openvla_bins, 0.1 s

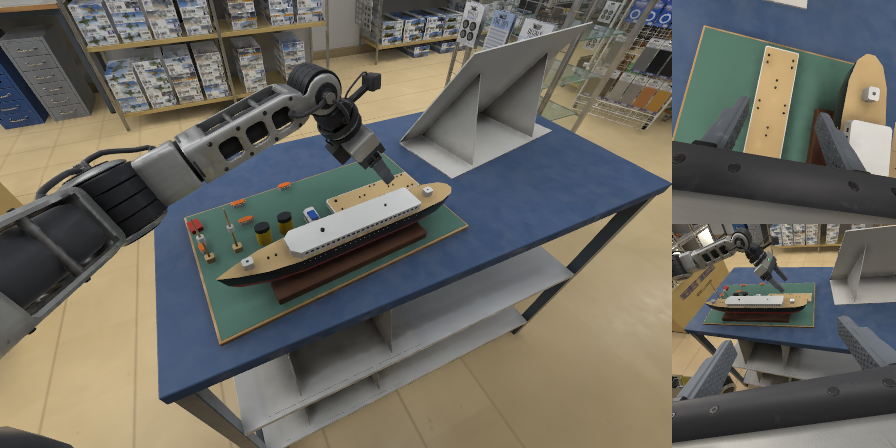R 382 -20 179, -59 -23 77, 74 -54 41, 110. L 77 -113 585, 52 37 77, 48 63 -61, 72. Base. Head 13 46. Camera 446, 0 -69 -72

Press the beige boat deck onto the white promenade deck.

128 128 128 128 128 128 255 129 134 138 128 128 128 167 128 128 128 128 128
